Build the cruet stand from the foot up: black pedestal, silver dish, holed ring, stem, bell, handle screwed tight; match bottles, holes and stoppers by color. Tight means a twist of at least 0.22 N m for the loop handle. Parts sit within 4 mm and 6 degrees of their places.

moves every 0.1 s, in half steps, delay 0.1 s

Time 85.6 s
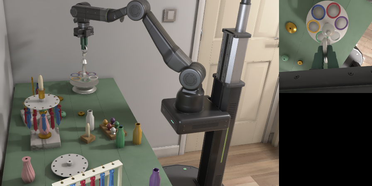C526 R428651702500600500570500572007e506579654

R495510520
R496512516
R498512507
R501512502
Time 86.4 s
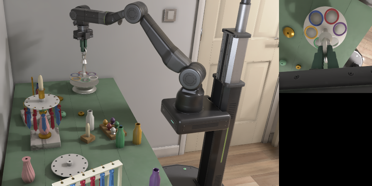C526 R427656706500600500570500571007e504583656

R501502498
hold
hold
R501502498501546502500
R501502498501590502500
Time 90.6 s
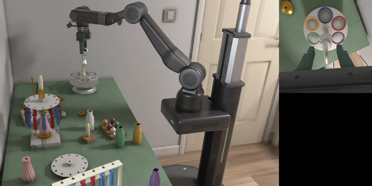C526 R427657706500600500516500599047e503583656

hold
hold
R502498499500492500500
R502498499500454500500
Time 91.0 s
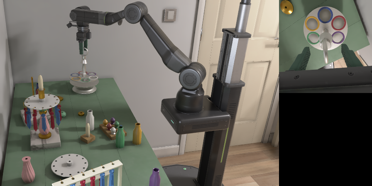C526 R427657706500600500513500599068e503583656

R502498499500414500500
R503498497501394502500
R503498497501390502500
R504498499500388500500
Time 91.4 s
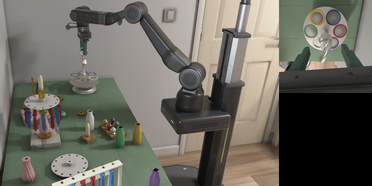C526 R427657706500600500445500583068e504582656

R502498499500388500500
R502498499500390500500
R504498499500390500500
R503498497500390500500
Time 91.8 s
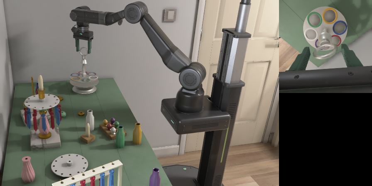C526 R427657706500600500401500516068e504583656

R501498498500390500500
R502498499500390500500
R504498499500390500500
R504498499500388500500
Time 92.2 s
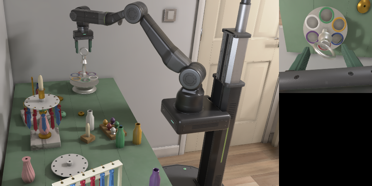C526 R427657706500600500421500438068e504583656

R501498498500388500500
R502498499500390500500
R502498499500390500500
R504496499501390502500
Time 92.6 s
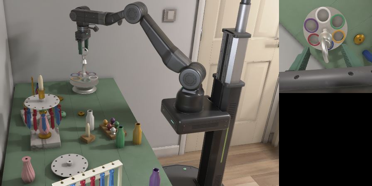C526 R427657706500600500493500400068e503583656

R503498497501390502500
R504498499500390500500
R502498499500388500500
R502498499500388500500
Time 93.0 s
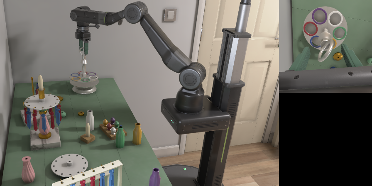C526 R427657706500600499569500427068e503583656

R501498498500390500500
R501498498501390502500
R504498499501390502460
R504496499500390500460
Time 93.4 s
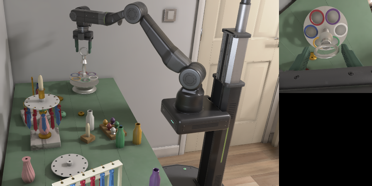C526 R427657706500600500600500501068e504583656

R502498499500390500460
R502498499501388502500
R504498499501396502500
R503496497500436500460
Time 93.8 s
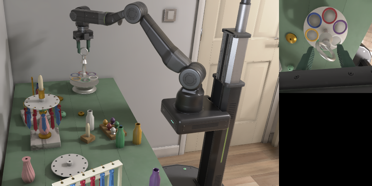C526 R427657706500600500568500573029e504583656

R501498498500476500471
hold
hold
hold
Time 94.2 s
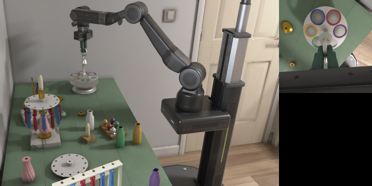C526 R427657706500600500560500580007e504583656

hold
R501498498500548500500
R501498498500594500500
R501498498500610500500
R501498498500612500500
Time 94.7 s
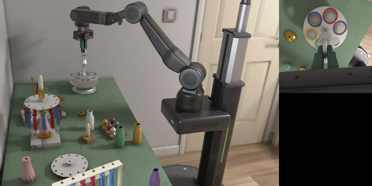C526 R427657706500600500588500547007e504583656

R501498498500612500500
R501498498500612500500
R501498498500614500500
R501498498500614500500
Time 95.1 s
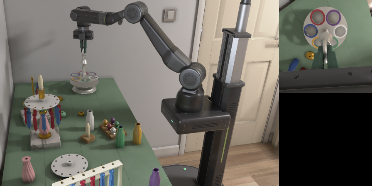C526 R427657706500600500595500468007e504583656

R501498498500612500500
R501498498500612500500
R501498498500614500500
R499498498500614500500
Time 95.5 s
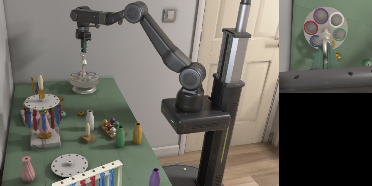C526 R427657706500600500540500408007e504583656

R499498498500612500500
R499500498500612500500
R499500498500614500500
R499500498500614500500
